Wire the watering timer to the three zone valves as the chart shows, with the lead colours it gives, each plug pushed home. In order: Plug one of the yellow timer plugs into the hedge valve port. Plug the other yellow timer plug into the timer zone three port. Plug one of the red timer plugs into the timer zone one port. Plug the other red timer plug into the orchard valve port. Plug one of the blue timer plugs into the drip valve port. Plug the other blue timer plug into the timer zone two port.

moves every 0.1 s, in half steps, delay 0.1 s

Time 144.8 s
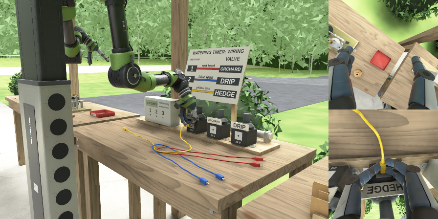C510 R531578572507598519429491570007t500487644i512512646m488511646e462515506 L382500731526588539593488465126t500575645i512426647m488426647e367491640

Rt500520491i500481491m500482492
Rt500515494i500485493m500486494
hold
Rt500513495i500488495m500489495
Rt500505498i500496498m500496498
R500500497t500499500i500501500m500501500
Rt500498500i500502500m500502500
Rt500497500i500503500m500503500
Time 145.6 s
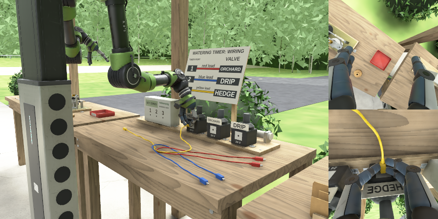C510 R531578572507598519429491570010t500486645i512513646m488512647e462515505 L382500731526588539593488465126t500575645i512426647m488426647e366491640

R500498497t500496500i500504500m500504500
R494494495t500493500i500507500m500507500
R478478489501498498500t500495500
R452462486504494493500
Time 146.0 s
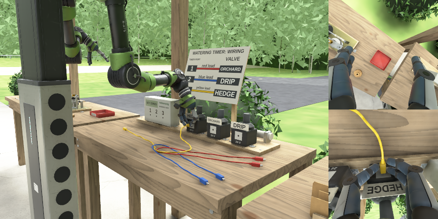C510 R531578572507598519429491570018t500481645i512517646m488516647e462515505 L381500731526588539593488465126t500575645i512426647m488426647e366491640

R418454491511484481500t500499501
R392454501519472469500m500501500
R376462513525460461500
R370472524528450461500
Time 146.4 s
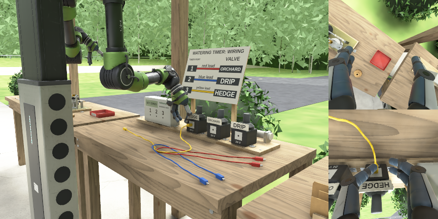C510 R521572571513596524424494565026t500478645i512521646m488520647e454515495 L382500731526588539593488465126t500575645i512426647m488426647e366491640

R369482534527442462500
R373490542523436467500
R373498548516430474500
R372502552510428479500
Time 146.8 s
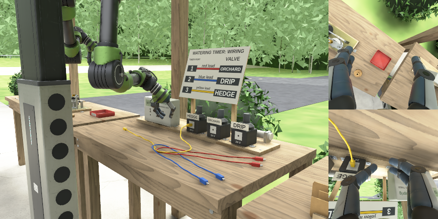C510 R501568577524588542409506541026t500478646i512521646m488521647e451512477 L381500731526588539593487465126t500575645i512426647m488426647e366491640

R371508556501426483500
R370512558494424485500
R373516560485424490500
R379518563477426496500
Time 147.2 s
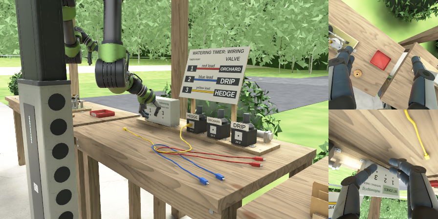C510 R481569586515585551401515503026t500478646i512521646m488521647e457511472 L382500731526588539593488465126t500575645i512426647m488426647e366491640

R385522562466430503500
R389526563458434509500
R399530561453442513500
R407532558452450514500
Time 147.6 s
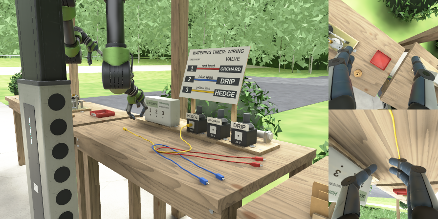C510 R462573595498592539408513464026t500478646i512521646m488521647e459514482 L381500731526588539593488465126t500575645i512426647m488426647e366491640

R422532549457460514500
R437532538464470512500
R455530525477480509500
R470528514
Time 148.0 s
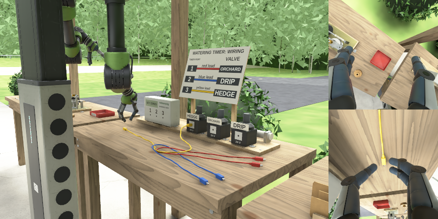C510 R448578604485598513419495442026t500478646i512521646m488521647e456515500 L381500731526588539593488465126t500575645i512426647m488426647e367491640

R483520504
R492512501
hold
hold
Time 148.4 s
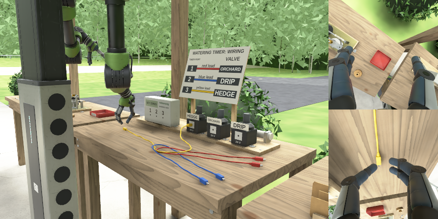C510 R444582605482598507422490438026t500478646i512521646m488521647e455515506 L381500731526588539593488465126t500575645i512426647m488426647e367491640

hold
hold
R506512505501510498500
R511526512503518500500
R509534511503518500500
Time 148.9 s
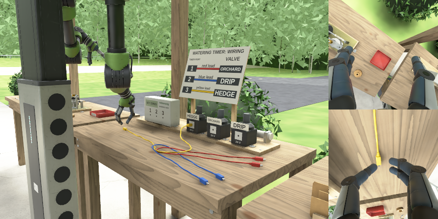C510 R444583606482598508421490439026t500478646i512521646m488521647e455515506 L381500731526588539593488465126t500575645i512426647m488426647e366491640

R506536505
R503534500
R503532497t500505500i500496500m500496500
R500524497t500506500i500495500m500495500
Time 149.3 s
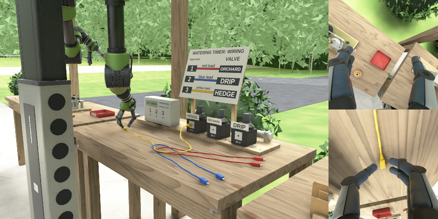C510 R446589607483598510417491445026t500478646i512521646m488521647e455515508 L381500731526588539593488465126t500575645i512426647m488426647e366491640

R500516497t500506500m500495500
Rt500506500i500495500m500495500
R500504497t500506500i500495500m500495500
Ri500495500m500495500
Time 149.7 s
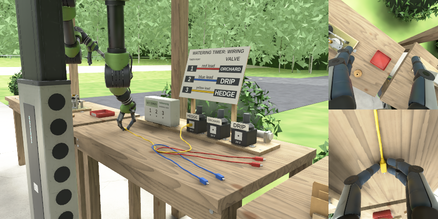C510 R446592608483598510417491446015t500484646i512516646m488516647e455515509 L381500731526588539593488465126t500575645i512426647m488426647e367491640

Rt500501500i500498500m500499500
Rt500510496i500493497m500492497
Rt500519490i500486493m500485493
Rt500526485i500480490m500479490
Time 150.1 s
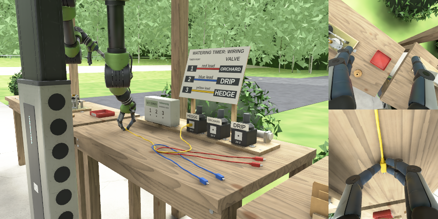C510 R446592608483598510417492445010t500487646i512514647m488514647e455515509 L381500731526588539593488465126t500575645i512426647m488426647e367491640

Ri500481491
Rt500524487
Rt500523488
R498498496501502498500
R502480494507506498500
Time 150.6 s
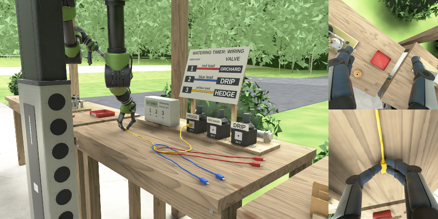C510 R446592608483598510417491445007t500489644i512513646m488513646e455515509 L381500731526588539593488465126t500575645i512426647m488426647e366491640

R505458494517512496500
R513442490534524494500t500518492i500484494m500484493
R522438487546538495500t500516493i500486495m500485494
R533440486552550497500t500518491i500484493m500483493
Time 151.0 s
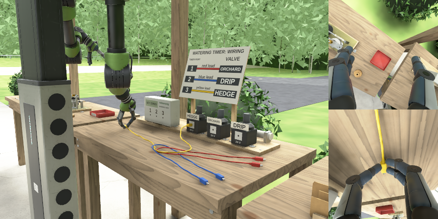C510 R447587607486597519413497450008t500488644i512513646m488513646e455515505 L381500731526588539593487465126t500575645i512426647m488426647e366491640

R543444486554558501500t500521489i500482492m500482492
R554452488548564509500t500523488i500480491m500480491
R566460490538570517500
R575470492525574523500
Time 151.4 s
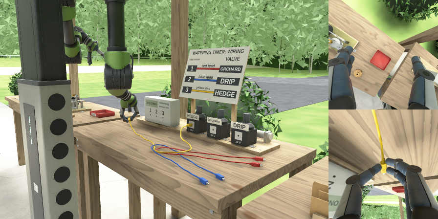C510 R453578606496588547403507478008t500488644i512513646m488513646e458515493 L381500731526588539593488465126t500575645i512426647m488426647e366491640

R580476495515576529500t500518491i500484493m500484493
R583486497503576531500t500516493i500486494m500485494
R584492500491576532500t500517492i500485493m500484493
R583498504479572532500
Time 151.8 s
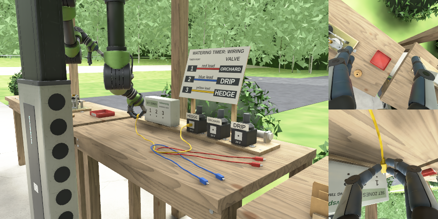C510 R465574606505582556402493519008t500488644i512513646m488513646e457515493 L381500731526588539593488465126t500575645i512426647m488426647e366491640

R582504509467568530500t500520490i500483492m500482492
R576508515460562526500t500522488i500481491m500481491
R570510520455554522500t500523488i500480491m500480491
R560510519459542518500
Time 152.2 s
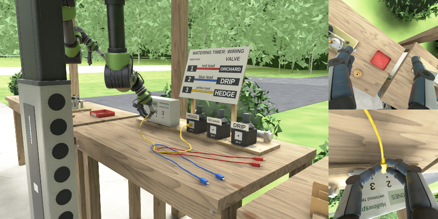C510 R478575607510591541418483555008t500488644i512513646m488513646e457515507 L381500731526588539593488465126t500575645i512426647m488426647e366491640

R550510518467530511500m500480490
R540510515478518508500
R532508514487510502500t500517492i500484493m500484493
R521506510t500515493i500486494m500486494
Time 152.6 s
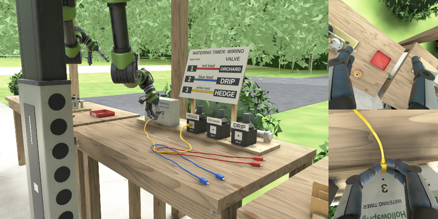C510 R487577610508597521432490573007t500488644i512513646m488513646e460511525 L382500731526588539593488465126t500575645i512426647m488426647e366491640

R512502505
Rt500516493
hold
hold
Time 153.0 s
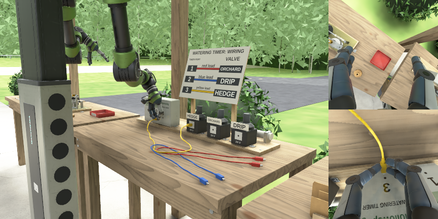C510 R490578611508598518434492574008t500488645i512513646m488513646e461510529 L381500731526588539593488465126t500575645i512426647m488426647e366491640

R506498505
R514498512
R517498514
R515498513
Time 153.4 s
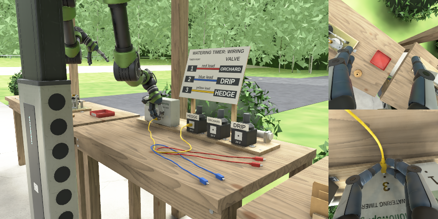C510 R491578613508598518434492574008t500488645i512513646m488513646e461510530 L381500731526588539593488465126t500575645i512426647m488426647e366491640

R515500510
R515498510
R515498510
R518498510t500517492i500485493m500484493
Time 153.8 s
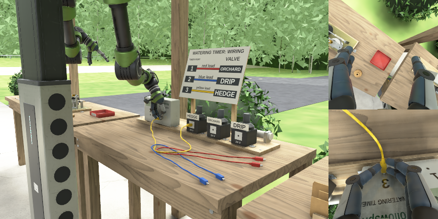C510 R493578615508598518433492574008t500488645i512513646m488513646e462509533 L381500731526588539593488465126t500575645i512426647m488426647e366491640

R521498512t500520490i500483492m500482492
R521498515t500522489i500481491m500480491
R520498514t500523488i500480491
R515500510
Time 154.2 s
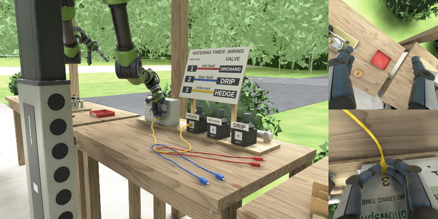C510 R495578616508598518433492574008t500488644i512513646m488513646e463508535 L381500731526588539593487465126t500575645i512426647m488426647e366491640

R506498502
R500498497t500524487i500481492
R498498496
hold
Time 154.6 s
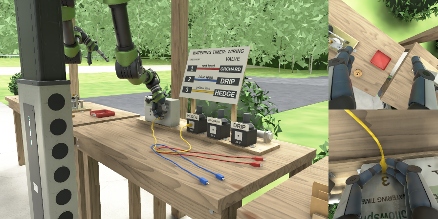C510 R495578616508598518433492574008t500488644i512513646m488513646e463507535 L381500731526588539593487465126t500575645i512426647m488426647e367491640

hold
hold
hold
Rt500512494i500490496m500490496
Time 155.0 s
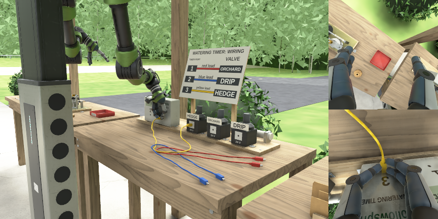C510 R495578616508598518433492574008t500488644i512513646m488513646e463508535 L382500731526588539593488465126t500575645i512426647m488426647e367491640

Rt500501500i500499500m500499500
R501500498t500499500i500501500m500501500
Rt500497500i500503500m500503500
R501500498t500497500i500504500m500503500
Rt500493500i500506500m500506500
Rt500493500
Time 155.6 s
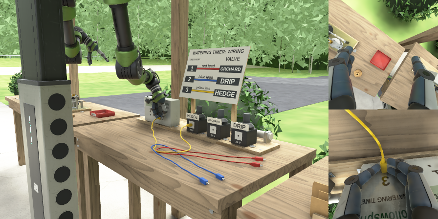C510 R495578616508598518434492574014t500485645i512516646m488516647e463508535 L381500731526588539593488465126t500575645i512426647m488426647e366491640

Ri500503500
Rt500497501
hold
hold
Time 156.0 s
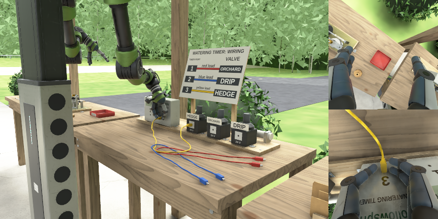C510 R495578616508598518434492574026t500478646i512521646m488521647e463508535 L381500731526588539593488465126t500575645i512426647m488426647e366491640

hold
R498498496
hold
R496488483
R493472465
R500460435507504498500
R516454401517510496500
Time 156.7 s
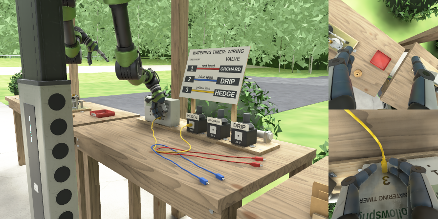C510 R494577615508598518434492574026t500478646i512521646m488521647e463509532 L381500731526588539593488465126t500575645i512426647m488426647e366491640

R536458373525516492500
R554462355530522489500
R568470348531528485500
R575478346530532483500
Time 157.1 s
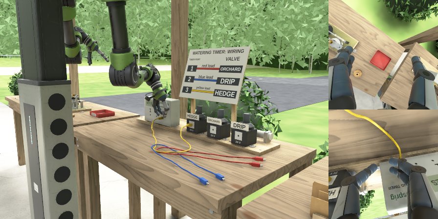C510 R499570598513595528438485577026t500478646i512521646m488521647e460514511 L381500731526588539593487465126t500575645i512426647m488426647e366491640

R581484348524536481500
R585488349520538480500
R588492352514540480500
R591496355510542482500
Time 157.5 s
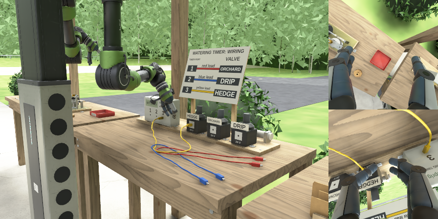C510 R511567575528588538452479585026t500478646i512521646m488521647e452515489 L381500731526588539593487465126t500575645i512426647m488426647e366491640

R593498356504544485500
R597500357499546489500
R597504360496546492500
R600506362494548495500
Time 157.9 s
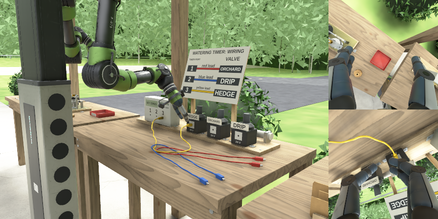C510 R527567552543584533470478593026t500478646i512521646m488521647e444513482 L381500731526588539593487465126t500575645i512426647m488426647e366491640

R602508364494546498500
R603510365493546502500
R606512365494544508500
R611516366493542515500
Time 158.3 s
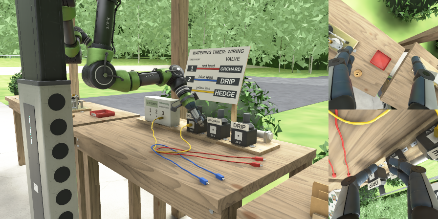C510 R543568531550584520494481598026t500478646i512521646m488521647e442514489 L381500731526588539593487465126t500575645i512426647m488426647e366491640

R614518368493540520500
R617520371494538526500
R619524375497536531500
R620528379500532534500
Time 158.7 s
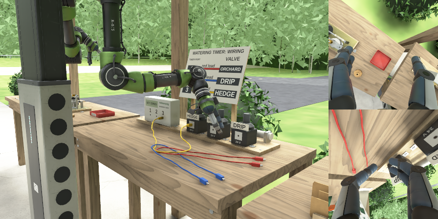C510 R560571510545589507517484597026t500478646i512521646m488521647e455515498 L381500731526588539593487465126t500575645i512426647m488426647e366491640

R616532391502528535500
R609534408501522533500
R592534431502518525500
R573532454502512520500
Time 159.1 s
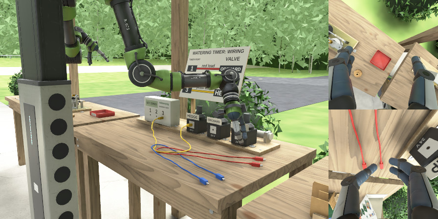C510 R578576493528596502534488593026t500478646i512521646m488521647e483512501 L382500731526588539593488465126t500575645i512426647m488426647e366491640

R552528473
R535522490500504506500
R521516497
R511510499
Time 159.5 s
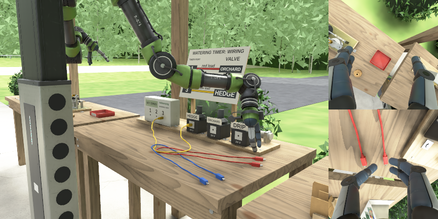C510 R588581488520598501540491591026t500478646i512521646m488521647e500505500 L382500731526588539593488465126t500575645i512426647m488426647e366491640

R506504500
hold
hold
hold
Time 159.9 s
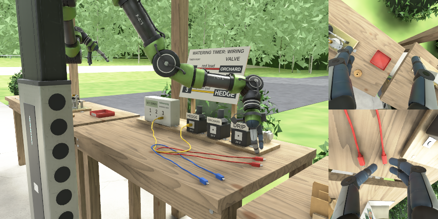C510 R589583488520598501541491591026t500478646i512521646m488521647e502503500 L382500731526588539593488465126t500575645i512426647m488426647e366491640

R498500499
hold
hold
R496500499
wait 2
R498500499
hold
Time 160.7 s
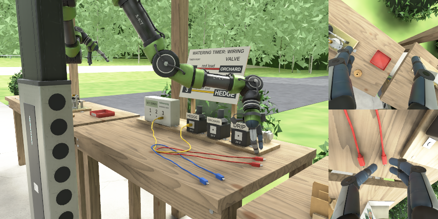C510 R589583488520598501541491591026t500478646i512521646m488521647e502504500 L382500731526588539593488465126t500575645i512426647m488426647e366491640

hold
R506512502502496501500
R508526506500494503500
R508534506500494503500
R505536504
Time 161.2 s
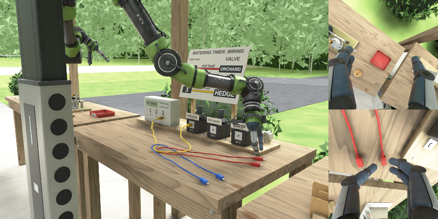C510 R590585489519598502539491592026t500478646i512521646m488521647e503503500 L382500731526588539593488465126t500575645i512426647m488426647e366491640

R502532501500498500500
R498530499t500505500i500496500m500496500
R498522499m500495500
R498516499t500506500i500496500m500495500
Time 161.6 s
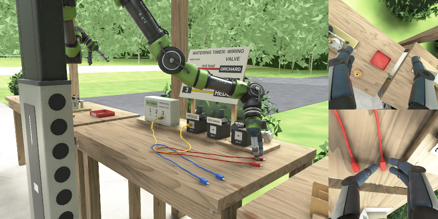C510 R590591489518598502538491592023t500480646i512519646m488520647e507501501 L382500731526588539593488465126t500575645i512426647m488426647e366491640

R498510499t500506500i500496500m500495500
Rt500505500i500496500m500495500
Rt500505500i500496500m500495500
Rt500501500i500496500m500497500
